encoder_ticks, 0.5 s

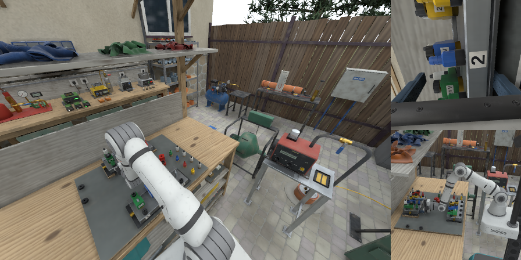R joints -14 54 111 4 -72 89, 742 150 86, 98 17 -7, -7 -1 -100, 110. Torso joints 540. Base. Camera -6 98 728, 65 -49 -58, -60 -80 0
1892,2668,3313,2097,1233,3058,110,540,0,0,2048

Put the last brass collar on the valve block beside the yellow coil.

1897,2693,3284,2091,1196,3058,110,540,0,0,2048
